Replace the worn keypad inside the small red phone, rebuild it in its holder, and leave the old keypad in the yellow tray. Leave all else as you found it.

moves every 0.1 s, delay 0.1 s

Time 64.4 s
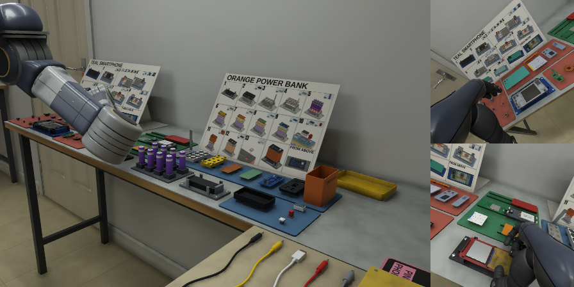C516 R423589526470592525564500577026t516519606i517575608m506544574r490540565l479538559e451548420 L309537588500600500436500423096t515512623i521394624m504394625r487393622l472396602e252548549

R500506499e499501499
R500503499
hold
Ri499500500
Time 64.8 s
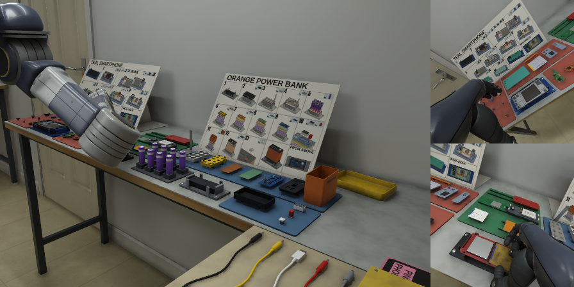C516 R423591527470592525564500577026t516519606i517575608m506544574r490540566l478538560e451548420 L309537588500600500436500423096t515512623i521394624m504394625r487393622l472396602e252548549

hold
Rt501503501i500496500
Rt501504500i501495500
hold
Rt500499500i500499500
Rt499501499i500497499m500500499r500500499l500501499
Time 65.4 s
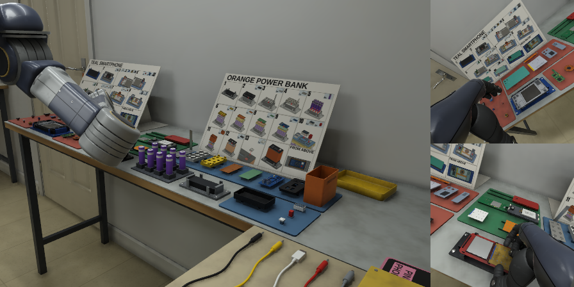C516 R423591526470592525564500577023t517520607i517572608m506544574r490540566l478538560e451548420 L309537588500600500436500423096t515512623i521394624m504394625r487393622l472396602e252548549

Rt499503499i500496498m500500497r500500497l501500497
Rt500503499l501501497
R499498499t500504499i500495499m500500497r500500497
R500495499i501495499m500500497r500500497l501501497
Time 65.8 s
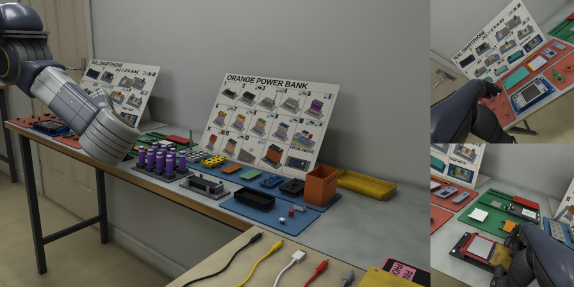C516 R423591526470592525564500577023t517520607i517572607m506544571r490540563l479539557e451548420 L309537588500600500436500423096t515512623i521394624m504394625r487393622l472396602e252548549

R500490499t500503499m500500497
R499488499t500502499i501496499m500500497r500501498l500500498
R499491499l500501499
hold
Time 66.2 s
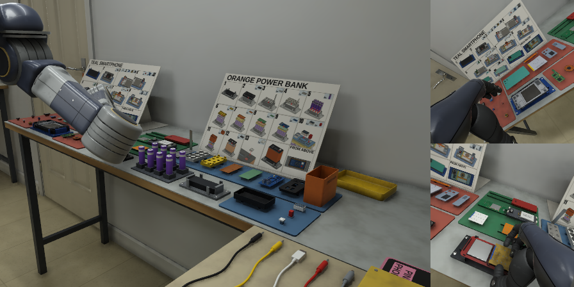C516 R423587526470592525564500577023t517520607i517572608m506544568r490541560l479540554e452547421 L309537588500600500436500423096t515512623i521394624m504394625r487393622l472396602e252548549

hold
hold
R502495507
R505490516
R509493529e514500532
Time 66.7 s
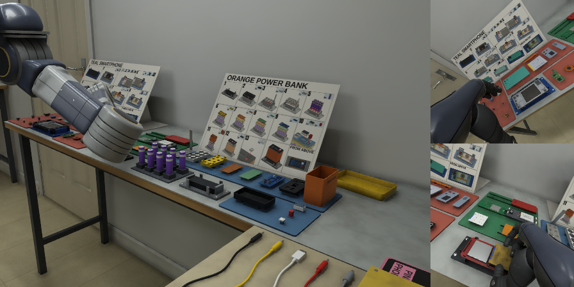C516 R424585529470592525564500577023t517520607i517572608m506544567r490541560l479541554e455547425 L309537587500600500436500423096t515512623i521394624m504394625r487393622l472396602e252548549

R512498540e515501542
R514500546e513500545
R514499547e510498544
R514499547e507496543
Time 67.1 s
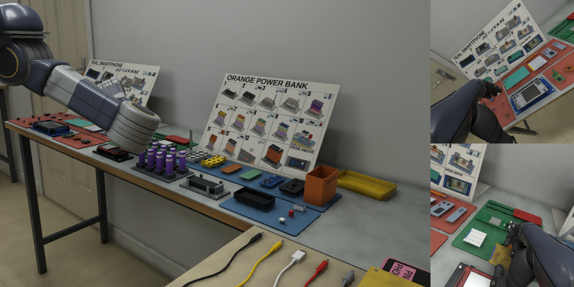C516 R431584549470592524564501577023t517520607i517572608m506544567r490541560l479541554e461546444 L309537588500600500436500423096t515512623i521394624m504394625r487393622l472396602e252548549

R514499547502501499500e504496541
R515499547t500503499i500495498e502494540
R515499547m500500499r500501499e500493540
R515499547m500500498r500501498l500500499e497492540
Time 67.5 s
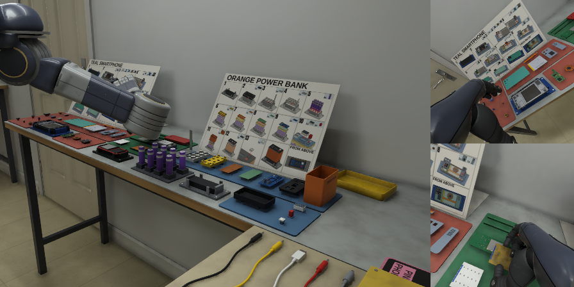C516 R437584567470592525564500576023t517520607i517572608m506544567r490541560l479541554e463543462 L309537588500600500436500423096t515512623i521394624m504394625r487393622l472396602e252548549

R515500546e495492539
R514504543m500501498l500500499e492494536
R512508538e490497532
R508514522
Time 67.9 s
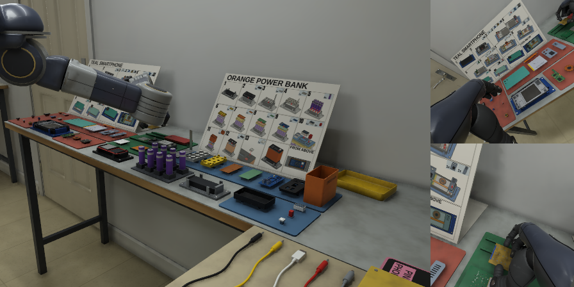C516 R444586589470592525564500576023t517520607i517572608m506545565r490542558l479541553e460540478 L309537588500600500436500423096t515512623i521394624m504394625r487393622l472396602e252548549

R504519507
R501518499
R501513497t499502499i500496499m500499501
R501507498m500499502r499500501l500500501
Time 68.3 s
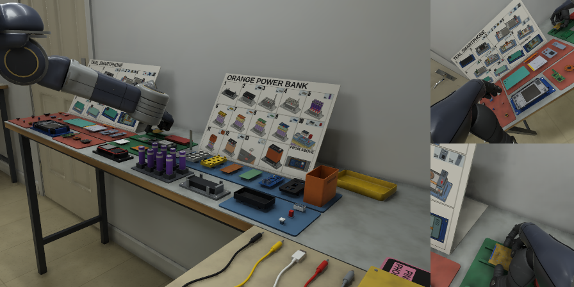C516 R445593591471592526565499576023t517520607i517572608m506545565r490542558l479541553e458544479 L309537588500600500436500423096t515512623i521394624m504394625r487393622l472396602e252548549

hold
Ri501496499m500500502r500500502
hold
Ri501497499
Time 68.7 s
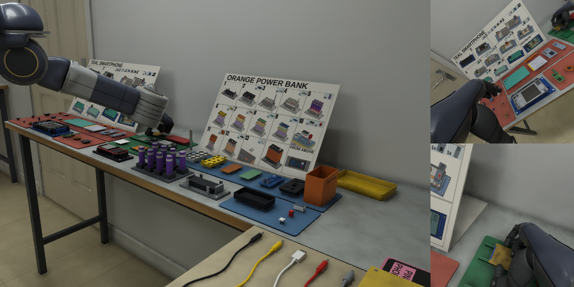C516 R445594591471592526565499576023t517520607i517572608m506544567r490542560l478541554e458544479 L309537588500600500436500423096t515512623i521394624m504394625r487393622l472396602e252548549

Rt500501500i500499500r500500499
Rt500499500i500501500m500500499
Rt499497500i499502500
Ri499503500
Rt500498500m500499503r500500502l500500502
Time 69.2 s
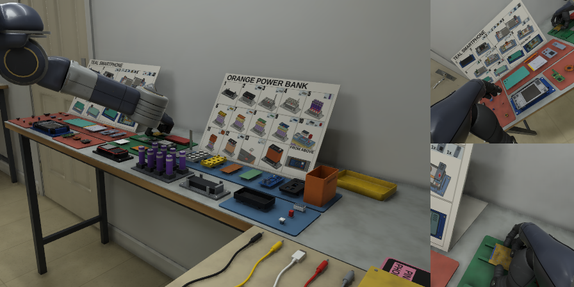C516 R445594591471592526565499576026t516518607i516574608m506544566r490542559l478541554e458544479 L309537588500600500436500423096t515512623i521394624m504394625r487393622l472396602e252548549

R499497498m500499505l501498503
R497488495m500500506
R493480491m500500504r500500502l501499503e506492495
R483485478m500500503l500500502e507496487
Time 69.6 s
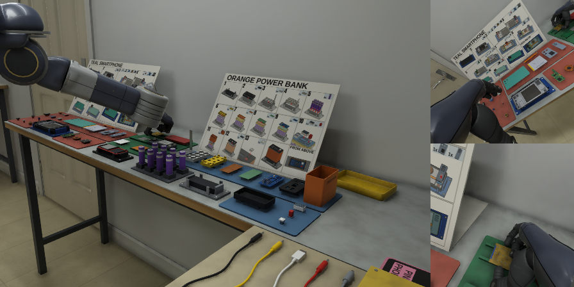C516 R444589589471592526565499576027t516518607i516575608m506543572r490541561l479539557e459543478 L309537588500600500436500423096t515512623i521394624m504394625r487393622l472396602e252548549

R472495465r500500502l500500502e505506478
R467499459i500500499r500500502l500500502e502512476
R466500459499499501500e501512477
R466500459r500500502e499512479
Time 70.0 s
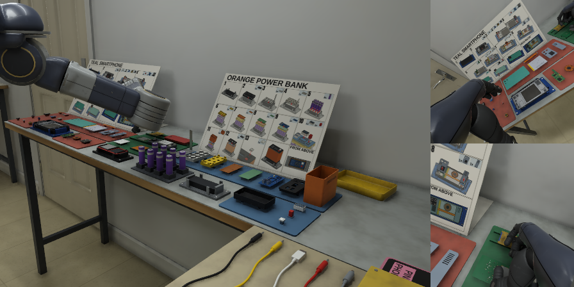C516 R430588574471592526565499576027t516518607i516575607m506543574r490541564l479539559e461546468 L309537588500600500436500423096t515512623i521394624m504394625r487393622l472396602e252548549

R467501461r500499501e498512481
R475505470r500499501e497511486
R485509481r500499501e497509491
R493507491
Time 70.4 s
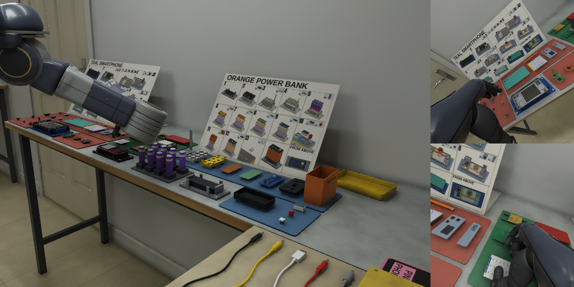C516 R419589562470592526564499576027t516518607i516575607m506543574r490541565l479539560e459551461 L309537588500600500436500423096t515512623i521394624m504394625r487393622l472396602e252548549

hold
hold
hold
R499503498
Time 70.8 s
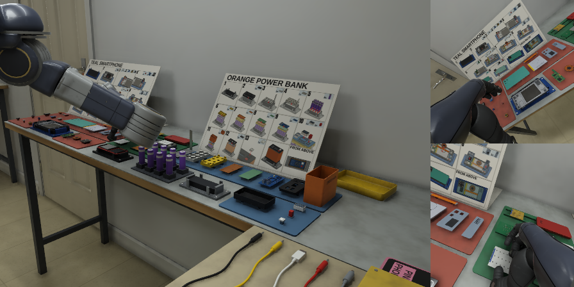C516 R418591561470592525564500577027t516518607i516575607m506543574r490540566l479539560e459552461 L309537588500600500436500423096t515512623i521394624m504394625r487393622l472396602e252548549

R499506498
R500506498
R500504498
R500502499
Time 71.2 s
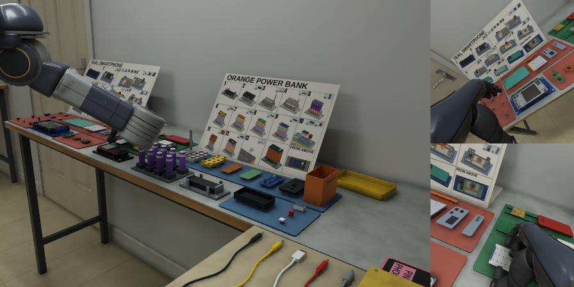C516 R418593561470592525564500577027t516518607i516575607m506543574r490540566l479539560e458553460 L309537588500600500436500423096t515512623i521394624m504394625r487393622l472396602e252548549

hold
R500500499
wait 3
Rt500505500i500495501
hold
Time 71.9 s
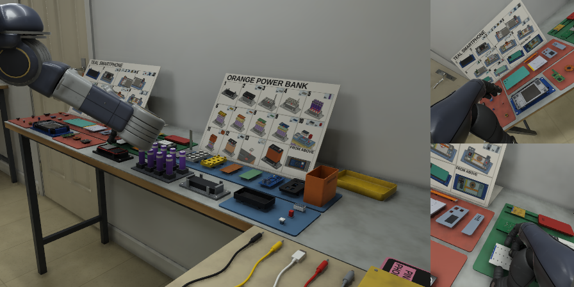C516 R418593561470592525564500577024t516520607i516573608m506543574r490540566l479539560e458553460 L309537588500600500436500423096t515512623i521394624m504394625r487393622l472396602e252548549

hold
Rt500499500i500499500
Rt500501499i501497498m500500499r500500499l500500499
Rt500502499i501495498m500500497r500500497l500500497
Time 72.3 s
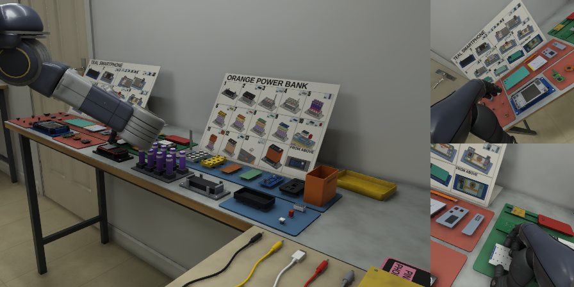C516 R418593561470592525564500577023t516520607i517572608m506543574r490540565l479539559e458553460 L309537588500600500436500423096t515512623i521394624m504394625r487393622l472396602e252548549

R500498499t500503499i501496498l501500497
R500496499t500504499i500495499m500500497r500500497
R501490494m500500497r500500497l501501498
R503482486m500500497l500500498
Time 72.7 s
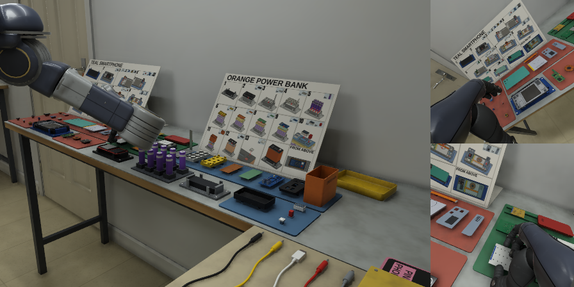C516 R418591560470592525564500577023t516520607i517572608m506543570r490540562l479539556e458553460 L309537588500600500436500423096t515512623i521394624m504394625r487393622l472396602e252548549

R506482472501500499500i501495498m500500497r500500497l500500498e507491475
R508490457502500499500m500500497r500500497l500500498e504493455
R510497448502500499500e498495439
R511500445502500498500e492491432
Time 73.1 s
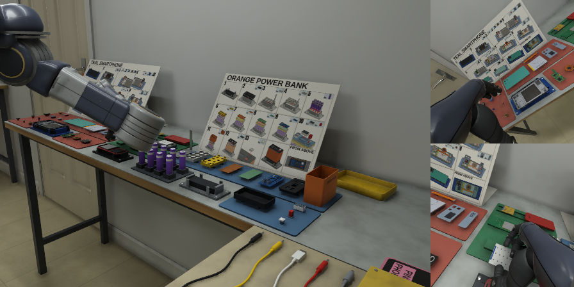C516 R421587541472592528564496576023t516520607i517572608m506543566r491540559l479540554e459550442 L309537588500600500436500423096t515512623i521394624m504394625r487393622l472396602e252548549

R509501451m500501498r499501499l500501499
R506503462501500499500
R504505476
R502505490r500502499l500501499
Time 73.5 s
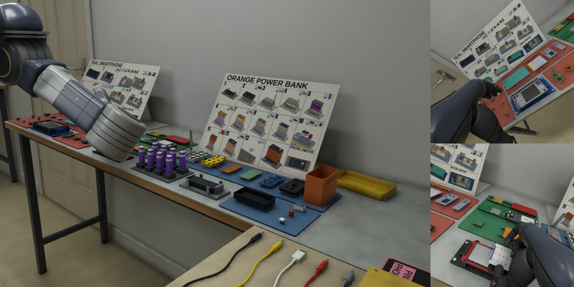C516 R423588527474592530565494576023t516520607i517572608m506544564r490541558l478541553e452546420 L309537587500600500436500423096t515512623i521394624m504394625r487393622l472396602e252548549

hold
R500502500
hold
hold
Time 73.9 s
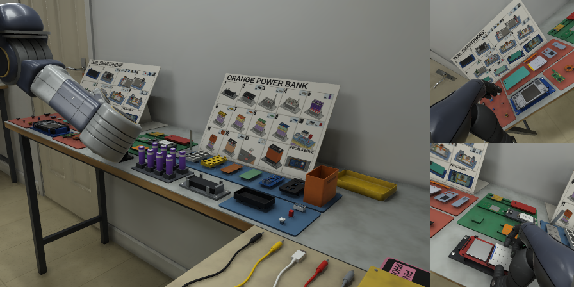C516 R423589527474592529564494576023t516520607i517572608m506544564r490543557l478541552e452546419 L309537588500600500436500423096t515512623i521394624m504394625r487393622l472396602e252548549

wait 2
R500501499500500501500
R500501500
R500502500
R500502499
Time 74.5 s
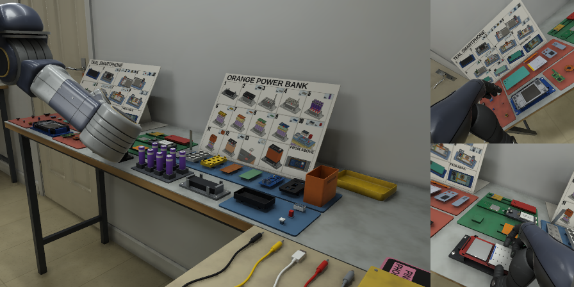C516 R424590527473592529564495576023t516520607i517572608m506544564r490543557l478541552e452546419 L309537588500600500436500423096t515512623i521394624m504394625r487393622l472396602e252548549

hold
hold
R499500498
hold
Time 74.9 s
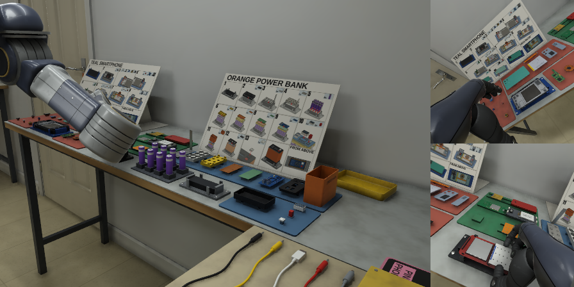C516 R423590527473592529564495576023t516520607i517572608m506544564r490543557l478541552e452546419 L309537588500600500436500423096t515512623i521394624m504394625r487393622l472396602e252548549

R499500498
R499501499499500501500
hold
R500501499498500501500
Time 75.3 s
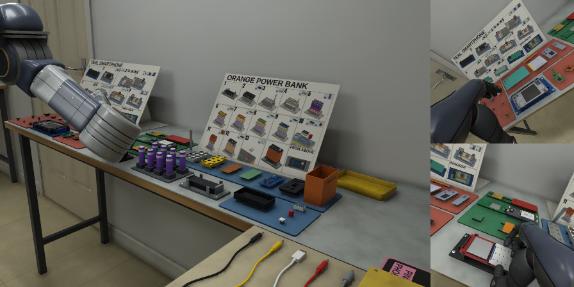C516 R423590527472592528565496576023t516520607i517572608m506544564r490543557l478541552e452546419 L309537588500600500436500423096t515512623i521394624m504394625r487393622l472396602e252548549

R500501499498500502500
R500501500498500502500
hold
R500500499
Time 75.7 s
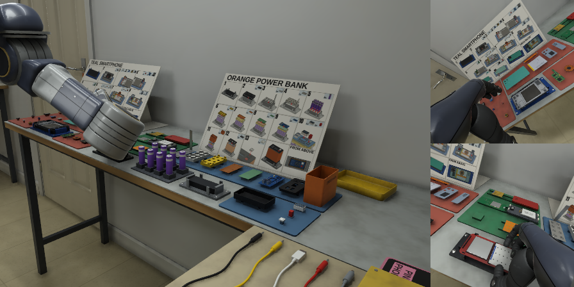C516 R423591527470592525565500576023t517520607i517572608m506544564r490543557l478541552e453545420 L309537588500600500436500423096t515512623i521394624m504394625r487393622l472396602e252548549

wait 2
Rt500503499i500496499
Rt500501500i500499500
Rt500499500i500501500
Rt500497500i500502500
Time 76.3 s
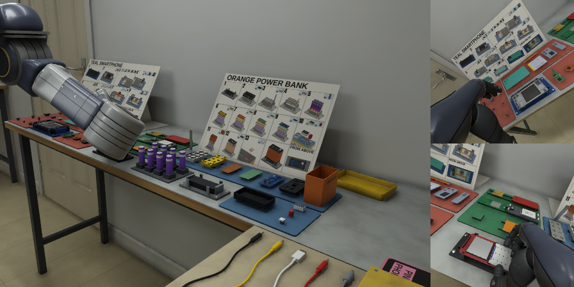C516 R423591527470592526565500576023t517520607i517572608m506544564r490543557l478541552e453545420 L309537588500600500436500423096t515512623i521394624m504394625r487393622l472396602e252548549

Rt498496500i500504500
hold
hold
Rt500498500
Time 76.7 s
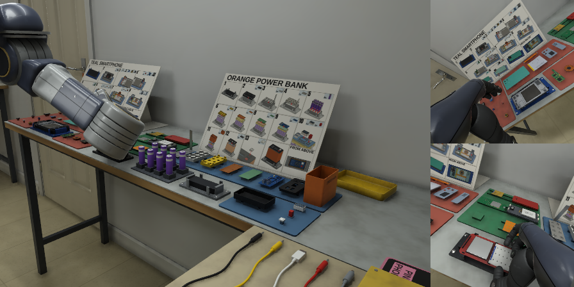C516 R423591527470592526565500576028t516517607i517576608m506544564r490543557l478541552e453545420 L309537588500600500436500423096t515512623i521394624m504394625r487393622l472396602e252548549

R500499499
R502493502
R507487508t500501500m500499503r500500502l500500502
R516490519m500500506r500500504l500500503e513489519
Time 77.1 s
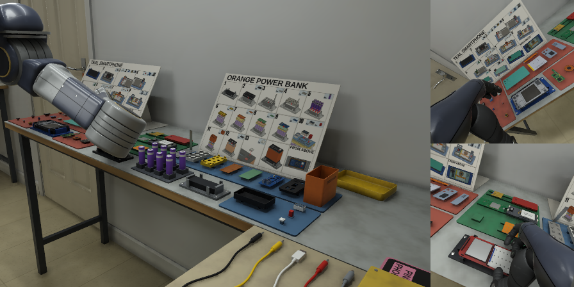C516 R426587529470592525565500576029t516516607i517576608m506544566r490542558l478541553e455543422 L309537588500600500436500423096t515512623i521394624m504394625r487393622l472396602e252548549

R524497529m500499507l501498505e515489526
R527499534m500500506r500498506l500499503e514491529
R526500532500500499500m500500504e511493527
R517506520l500500502e505499517
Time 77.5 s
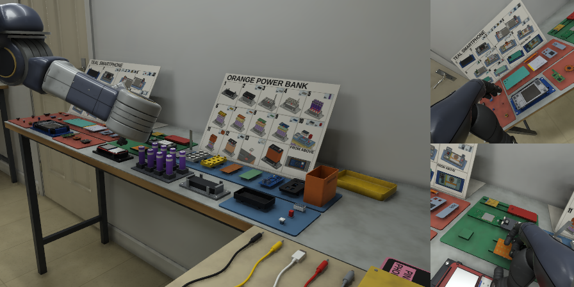C516 R436588541470592525564501577028t516517607i517576608m506543573r490541564l478540557e462539434 L309537588500600500436500423096t515512623i521394624m504394625r487393622l472396602e252548549

R508512508r500500502
R502510501m500500501
Rr500500501
Rl500499501
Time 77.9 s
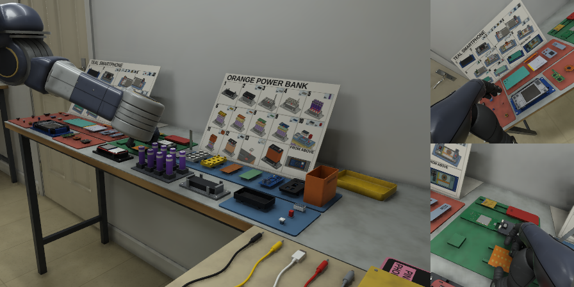C516 R439591544470592525564500576028t516517607i517576608m506543574r490540566l478539559e462540435 L309537588500600500436500423096t515512623i521394624m504394625r487393622l472396602e252548549

hold
hold
R500503499l501500501
R500506499
R500505500500501500500
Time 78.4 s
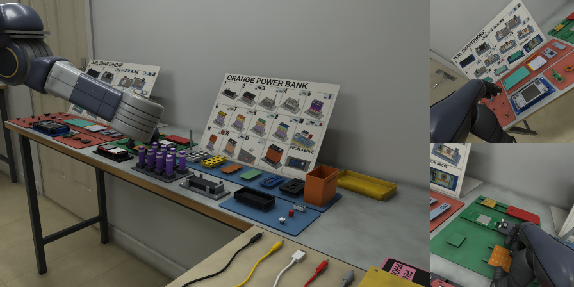C516 R439593544470592525565500576028t516517607i517576608m506543574r490540566l479539560e461541435 L309537588500600500436500423096t515512623i521394624m504394625r487393622l472396602e252548549

R500503499
hold
R499501499
hold
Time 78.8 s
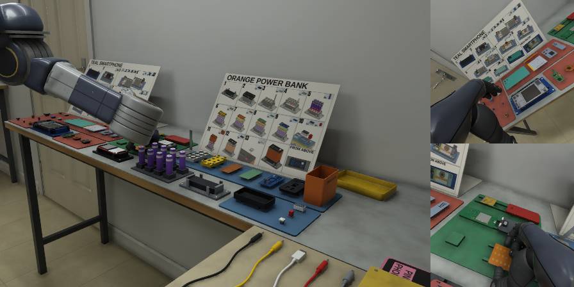C516 R439594544471592525565500576028t516517607i517576608m506543574r490540566l479539560e461542435 L309537588500600500436500423096t515512623i521394624m504394625r487393622l472396602e252548549

hold
R500500499
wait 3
Rt501506500i500495500
hold
Ri500495500
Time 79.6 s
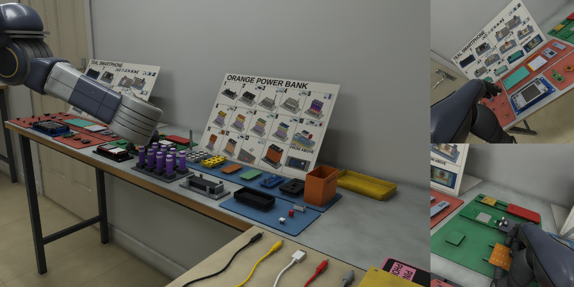C516 R439594544471592525565500576023t516521607i517573608m506543574r490540566l479539560e461543435 L309537588500600500436500423096t515512623i521394624m504394625r487393622l472396602e252548549

Rt500498499i500499499
Rt500500499i501496499m500500499r500500499l500500499
Rt500502499i501495498m500500497r500500497l500500497
R500499499i501497499
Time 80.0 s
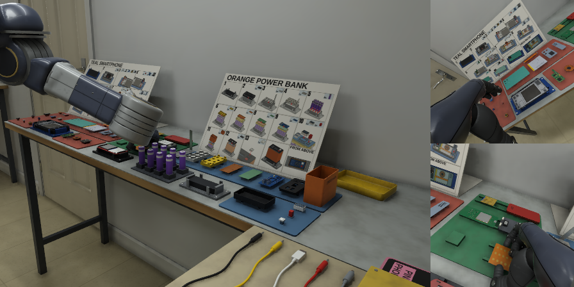C516 R439594544471592525565500576023t517520607i517571608m506544573r490540565l479539559e461543435 L309537588500600500436500423096t515512623i521394624m504394625r487393622l472396602e252548549

R500497499t500505499i501495499m500500497r500500497l501500497
R497490496m500500497r500500497l501501498
R491480489501500500500m500500497l501501498
R483479478502500499500i500495498m500500497r500500497l500500498e497495482
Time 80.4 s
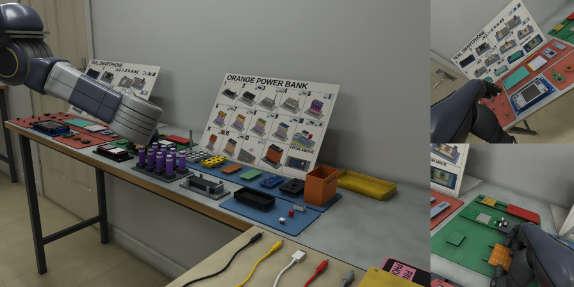C516 R437589542471592526565500576023t517520607i517572608m506544569r490540561l479540555e461541434 L309537588500600500436500423096t515512623i521394624m504394625r487393622l472396602e252548549

R473489465502499498500e490502471
R471499462502499498500m500500497r500501497l500500498e484509468
R475503469502499498500e483511472
R484504481e488508482
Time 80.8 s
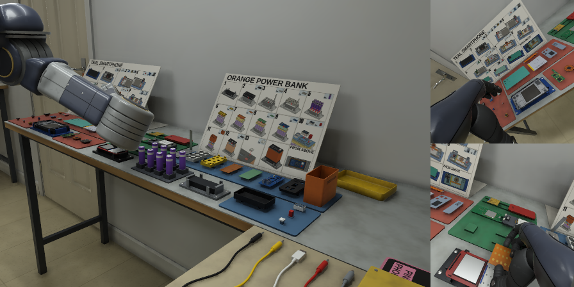C516 R427587530473592528564495576023t517520607i517572608m506544566r490541559l479540553e454544421 L309537587500600500436500423096t515512623i521394624m504394625r487393622l472396602e252548549

R493504492m500501498r499501499l500501499e495503493
R498503498
hold
R500501499
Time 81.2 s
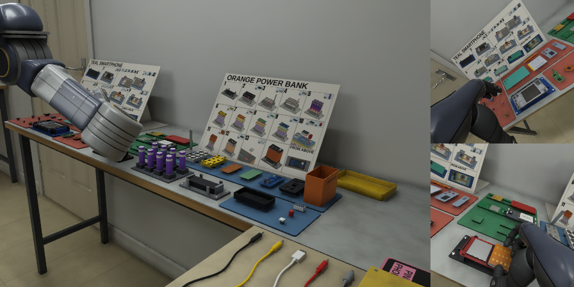C516 R424589527474592528564495577023t517520607i517572608m506545564r490542558l478541552e453545420 L309537588500600500436500423096t515512623i521394624m504394625r487393622l472396602e252548549

hold
R500500499501500500500
hold
hold
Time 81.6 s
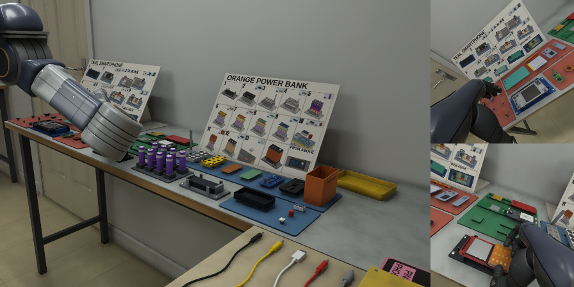C516 R424589527474592529564494577023t517520607i517572608m506545564r490542558l478541552e452545419 L309537588500600500436500423096t515512623i521394624m504394625r487393622l472396602e252548549

R499500499500500501500
R499500500501500502500
R500501500
R500502499
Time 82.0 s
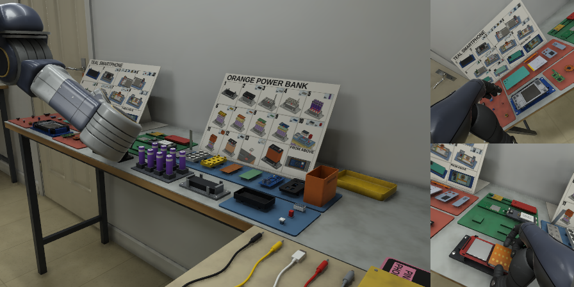C516 R423589527472591530564495577023t517520607i517572608m506545564r490542558l478541552e452545418 L309537588500600500436500423096t515512623i521394624m504394625r487393622l472396602e252548549

hold
hold
R499500498
hold
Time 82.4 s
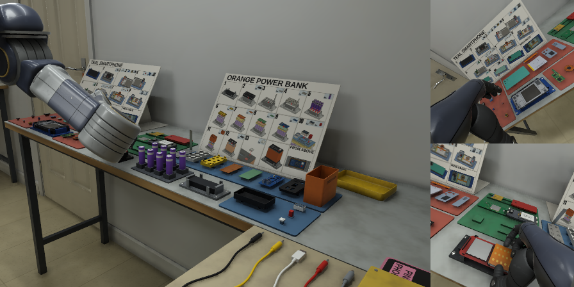C516 R423590527472591530564495577023t517520607i517572608m506545564r490542558l478541552e452546418 L309537588500600500436500423096t515512623i521394624m504394625r487393622l472396602e252548549

R499500498
R499501499499499500500
R499501499499499501500
R500500499499500501500
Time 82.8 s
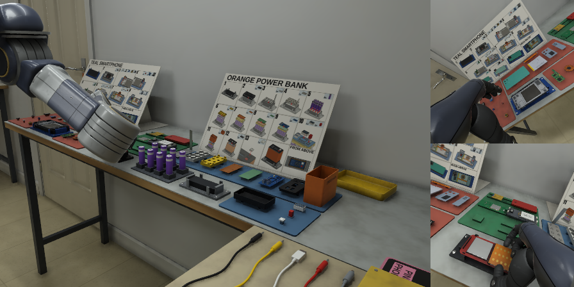C516 R423590527471591528563496577023t517520607i517572608m506545564r490542558l478541552e452545418 L309537588500600500436500423096t515512623i521394624m504394625r487393622l472396602e252548549

R500500499
hold
hold
Rt500503499i501496499
Rt500501500i500499500
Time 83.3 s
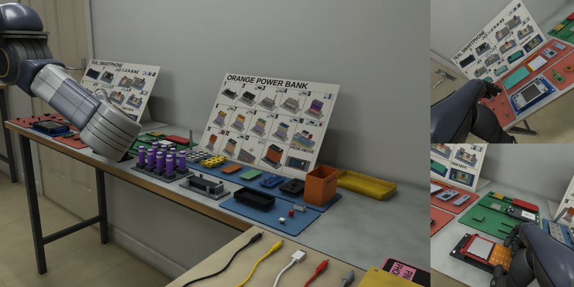C516 R423590527471591528564497577023t517520607i517572608m506545564r490542558l478541552e452545419 L309537588500600500436500423096t515512623i521394624m504394625r487393622l472396602e252548549

Rt500499500i500501500
Rt500497500i500502500
Rt499496500i499504500
Rt499498500m500499504r500500502l500499502
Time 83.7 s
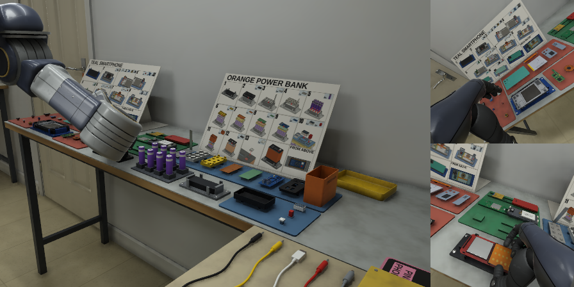C516 R423590526471591528564497577026t517518607i517573608m506545564r490542558l478541552e452545419 L309537588500600500436500423096t515512623i521394624m504394625r487393622l472396602e252548549

Rm500500506r500500504l501498503
Ri500501499m500500506r500499503l500499505
R500498499i500500499m500500506r500500502
R500494499r500500502l500500504
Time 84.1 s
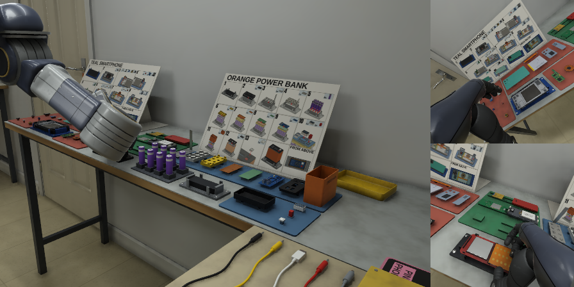C516 R423590527471591528564497577028t516517607i516576608m506544570r490541561l478539556e452545419 L309537588500600500436500423096t515512623i521394624m504394625r487393622l472396602e252548549

R499491499r500500502
R499493499m500500501r500500502
Rm500500501r500500502
Rr500500502
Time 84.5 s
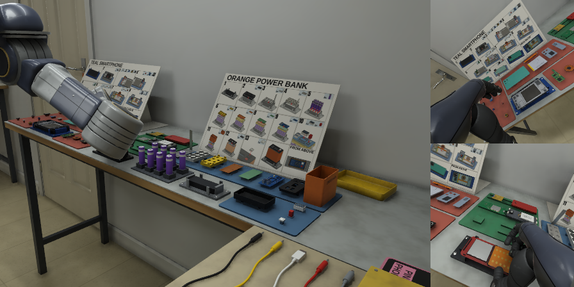C516 R423588526471591528564497577028t516517607i516576607m506544574r490541564l478539559e453544419 L309537588500600500436500423096t515512623i521394624m504394625r487393622l472396602e252548549

hold
R500498500499500500500t501505499i501496500r500499502
R502491506t501506499i501495500
R503486514498500498500
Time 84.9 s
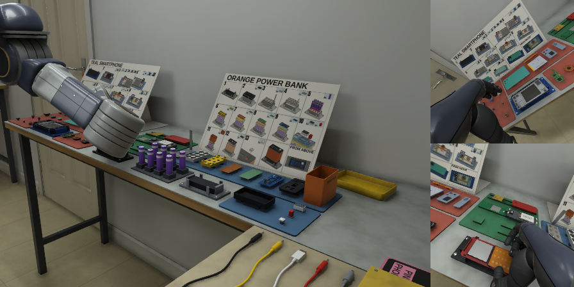C516 R424586528471592527564498577023t516521606i517573608m506544574r490540566l478539559e455543421 L309537588500600500436500423096t515512623i521394624m504394625r487393622l472396602e252548549

R505490530496500495500t500499500i500499500e521496551
R507496546494500493500t500500499i500498499m500500499r500500498l501500499e522495572
R508498553493500492500t500499500i500499500m499500500r501500500l501500500e516492577
R508499553493501492500t500499500r501500500e507489573
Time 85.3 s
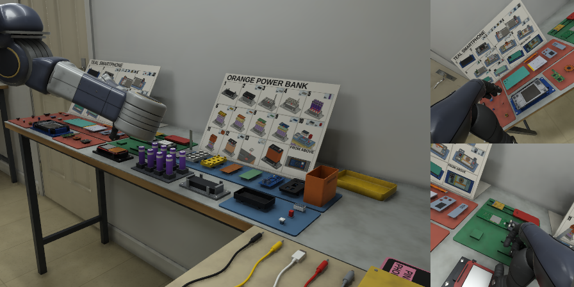C516 R428584545479596518563499577021t517522606i517570607m506544574r490540565l479539559e464540448 L309537588500600500436500423096t515512623i521394624m504394625r487393622l472396602e252548549

R508499552493501491500t500502500i500496499m500500498r500500498l500500499e500487569
R507499552494500492500t500501500i500499500m501500500r499500500l500500501e494485564
R506501549494500493500t500504500i500497500m501500499r499500499l500500499e490487555
R506506542495500493500t500501501i499502501m500500502r500500502l500500501e487491545
